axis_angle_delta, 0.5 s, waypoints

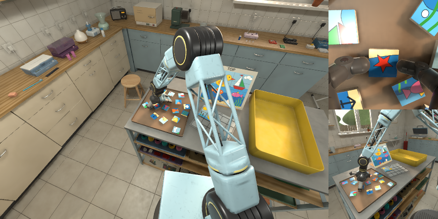R 711 372 17, 21 13 -97, 64 -77 4, 41, tips 0 -33 158, 30 120 161, 0 31 160, -30 121 161. Base. Camera 15 214 845, 62 8 -78, 14 -99 0

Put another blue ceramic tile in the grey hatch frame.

position: -0.4 -1.0 2.7; rotation: -0.17 -0.03 0.99 3.0; gripper: 2.6; thumb: 0.0 0.3 -0.1; index: 0.0 -0.4 0.3; middle: 0.0 -0.3 -0.1; ring: 0.0 -0.4 0.3
base: 0.0 0.0 0.0
